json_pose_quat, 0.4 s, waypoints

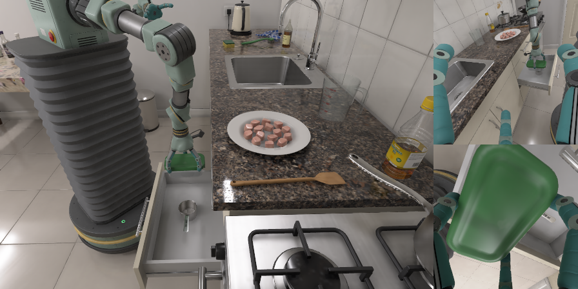R 134 -503 699, 1 -2 -100, -68 -74 1, 124, tips 0 -72 147, 59 34 147, -60 34 147. L 478 31 1153, -26 -95 -16, -95 21 24, 142, tips 0 82 147, 71 -41 147, -71 -41 147. Camera -366 -1159 1377, 59 56 -58, 69 -73 0
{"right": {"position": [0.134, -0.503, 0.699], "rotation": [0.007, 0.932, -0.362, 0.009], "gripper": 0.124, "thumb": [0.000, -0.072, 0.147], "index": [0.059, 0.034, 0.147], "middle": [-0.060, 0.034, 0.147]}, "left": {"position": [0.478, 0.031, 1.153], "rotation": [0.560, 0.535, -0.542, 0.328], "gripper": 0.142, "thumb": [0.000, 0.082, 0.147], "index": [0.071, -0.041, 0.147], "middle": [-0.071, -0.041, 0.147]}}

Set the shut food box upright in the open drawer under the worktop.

{"right": {"position": [0.134, -0.503, 0.694], "rotation": [0.007, 0.931, -0.364, 0.010], "gripper": 0.109, "thumb": [0.000, -0.059, 0.149], "index": [0.044, 0.022, 0.149], "middle": [-0.045, 0.024, 0.149]}, "left": {"position": [0.478, 0.032, 1.153], "rotation": [0.560, 0.534, -0.542, 0.328]}}
